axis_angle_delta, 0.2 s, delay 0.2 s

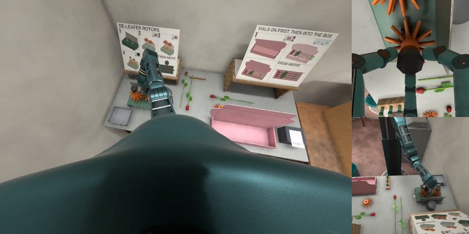R 566 174 184, 1 -1 -100, 62 -78 1, 41, tips 0 -30 152, 25 14 152, -24 14 152. Base. Camera 87 -1 863, 38 -1 -93, -2 -100 0

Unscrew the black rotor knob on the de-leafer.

position: -0.1 -0.1 0.0; rotation: 0.01 0.00 -1.00 51.1; gripper: 4.5; thumb: 0.0 -0.1 0.0; index: 0.2 0.1 0.0; middle: -0.2 0.1 0.0
base: 0.0 0.0 0.0
